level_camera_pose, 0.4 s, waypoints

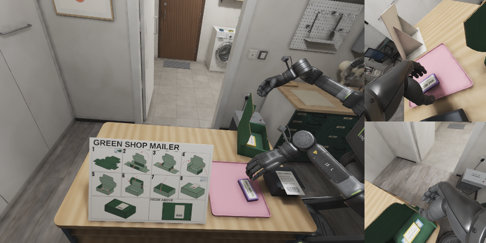R 499 451 913, -54 75 -38, -20 33 92, 22, tips 15 29 125, 21 65 125, 4 65 125, -13 66 122, -28 68 110. L 389 609 488, 0 100 1, 99 0 12, 66, tips 15 -6 124, 21 -87 125, 4 -87 125, -12 -88 122, -28 -90 109. Base. Camera 1564, 6 61 79, 99 -10 0
R625613478446575462480533592022t500500500i500500500m500500500r500500500l500500500 L597652372500600501599500512066t500500500i500500500m500500500r500500500l500500500 B500500500

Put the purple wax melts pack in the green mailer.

R625613478446575462480533592021i500499500 L590660362500600503598499518067r500499500
